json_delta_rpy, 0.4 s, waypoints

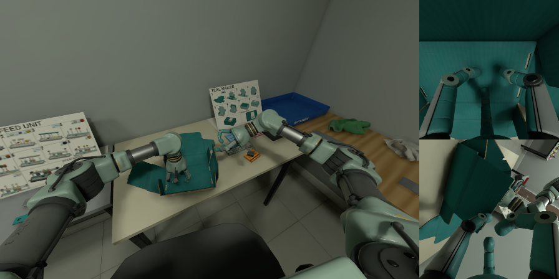R 534 -174 975, 8 84 -53, 6 53 85, 10, tips 0 -1 148, 17 9 108, -16 9 108. L 534 15 819, 1 -1 -100, -41 91 -1, 42, tips 0 30 147, 23 -13 148, -21 -22 147. Base. Camera 106 -24 1411, 74 -19 -65, -25 -97 0

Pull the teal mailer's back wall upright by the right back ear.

{"right": {"position": {"x": 32.4, "y": -27.2, "z": 24.1}, "rotation": {"roll": -20.1, "pitch": -1.3, "yaw": -0.3}, "thumb": {"thumb_x": 0.0, "thumb_y": 1.3, "thumb_z": -0.6}, "index": {"index_x": 0.0, "index_y": -0.1, "index_z": -0.1}, "middle": {"middle_x": 0.0, "middle_y": -0.2, "middle_z": 0.2}}, "left": {"position": {"x": -2.1, "y": 2.9, "z": -13.3}, "rotation": {"roll": 0.7, "pitch": 0.3, "yaw": -0.1}, "grip": 0.30, "thumb": {"thumb_x": 0.0, "thumb_y": 0.6, "thumb_z": 0.8}, "index": {"index_x": -0.2, "index_y": 4.1, "index_z": 0.6}, "middle": {"middle_x": -0.9, "middle_y": -3.3, "middle_z": 1.1}}}
